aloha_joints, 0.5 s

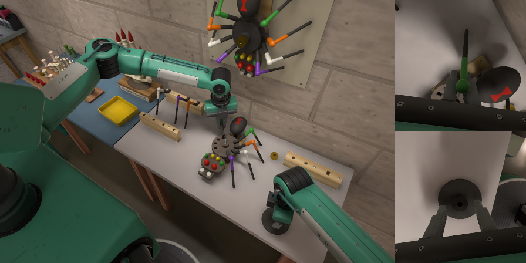R joints 71 68 -91 124 -107 79 -47, 441 -319 43, 0 0 -100, -97 -25 0, 48. L joints 92 13 -106 77 96 -74 -75, 642 2 88, -1 -2 -100, 67 -75 0, 11. Torso joints 585. Base. Camera 103 -323 801, 50 41 -76, 56 -82 -8
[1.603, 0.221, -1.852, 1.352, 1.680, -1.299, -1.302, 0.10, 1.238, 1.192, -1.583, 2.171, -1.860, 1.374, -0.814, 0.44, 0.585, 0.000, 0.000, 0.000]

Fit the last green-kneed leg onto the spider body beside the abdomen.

[1.583, 0.218, -1.857, 1.342, 1.664, -1.286, -1.304, 0.00, 1.238, 1.191, -1.583, 2.171, -1.860, 1.374, -0.814, 0.44, 0.585, 0.000, 0.000, 0.000]
